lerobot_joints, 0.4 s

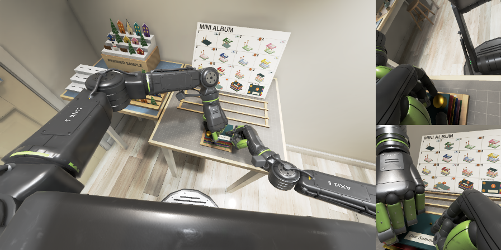R joints 28 70 -78 136 -39 -43 138, 378 -135 63, 38 65 -66, 91 -17 37, 0, tips 21 44 80, 17 50 125, 6 44 74, -10 40 66, -22 39 60. L joints 79 7 -92 75 117 -82 -90, 380 -58 55, 1 0 -100, 89 45 1, 16, tips 17 -25 107, 17 -69 108, 6 -43 74, -10 -41 66, -22 -39 59. Torso joints 391. Base. Head 5 57. Camera 91 3 547, 55 5 -83, 9 -100 0
{"right_j1.pos": 28.2, "right_j2.pos": 69.9, "right_j3.pos": -77.5, "right_j4.pos": 135.7, "right_j5.pos": -39.4, "right_j6.pos": -42.6, "right_j7.pos": 138.3, "right_grip.pos": 0, "right_thumb_x.pos": 20.8, "right_thumb_y.pos": 44.1, "right_thumb_z.pos": 80.2, "right_index_x.pos": 16.8, "right_index_y.pos": 50.4, "right_index_z.pos": 125.2, "right_middle_x.pos": 6.1, "right_middle_y.pos": 43.6, "right_middle_z.pos": 74.1, "right_ring_x.pos": -9.9, "right_ring_y.pos": 40.1, "right_ring_z.pos": 65.9, "right_little_x.pos": -21.9, "right_little_y.pos": 38.8, "right_little_z.pos": 59.7, "left_j1.pos": 78.8, "left_j2.pos": 7.2, "left_j3.pos": -92.2, "left_j4.pos": 74.7, "left_j5.pos": 117.0, "left_j6.pos": -81.8, "left_j7.pos": -89.9, "left_grip.pos": 17, "left_thumb_x.pos": 17.1, "left_thumb_y.pos": -25.0, "left_thumb_z.pos": 106.8, "left_index_x.pos": 17.0, "left_index_y.pos": -69.1, "left_index_z.pos": 107.7, "left_middle_x.pos": 6.3, "left_middle_y.pos": -43.2, "left_middle_z.pos": 74.4, "left_ring_x.pos": -10.0, "left_ring_y.pos": -40.5, "left_ring_z.pos": 65.8, "left_little_x.pos": -21.5, "left_little_y.pos": -39.0, "left_little_z.pos": 59.3, "t1.pos": 391.3, "forward.pos": 0.0, "left.pos": 0.0, "turn_left.pos": 0.0, "pan.pos": 4.9, "tilt.pos": 56.6}

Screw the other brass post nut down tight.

{"right_j1.pos": 28.2, "right_j2.pos": 69.8, "right_j3.pos": -77.6, "right_j4.pos": 135.3, "right_j5.pos": -39.3, "right_j6.pos": -42.4, "right_j7.pos": 138.4, "right_grip.pos": 0, "right_thumb_x.pos": 20.8, "right_thumb_y.pos": 44.3, "right_thumb_z.pos": 80.3, "right_index_x.pos": 14.8, "right_index_y.pos": 56.5, "right_index_z.pos": 126.3, "right_middle_x.pos": 6.1, "right_middle_y.pos": 43.6, "right_middle_z.pos": 74.0, "right_ring_x.pos": -9.9, "right_ring_y.pos": 40.1, "right_ring_z.pos": 65.8, "right_little_x.pos": -22.1, "right_little_y.pos": 38.7, "right_little_z.pos": 60.0, "left_j1.pos": 80.4, "left_j2.pos": 19.2, "left_j3.pos": -95.5, "left_j4.pos": 92.1, "left_j5.pos": 109.6, "left_j6.pos": -56.3, "left_j7.pos": -53.7, "left_grip.pos": 18, "left_thumb_x.pos": 16.6, "left_thumb_y.pos": -23.7, "left_thumb_z.pos": 106.9, "left_index_x.pos": 17.0, "left_index_y.pos": -69.7, "left_index_z.pos": 107.6, "left_middle_x.pos": 6.3, "left_middle_y.pos": -43.3, "left_middle_z.pos": 73.7, "left_ring_x.pos": -10.0, "left_ring_y.pos": -40.6, "left_ring_z.pos": 65.8, "left_little_x.pos": -21.0, "left_little_y.pos": -38.6, "left_little_z.pos": 59.3, "t1.pos": 391.5, "forward.pos": 0.0, "left.pos": 0.0, "turn_left.pos": 0.0, "pan.pos": 4.9, "tilt.pos": 56.6}
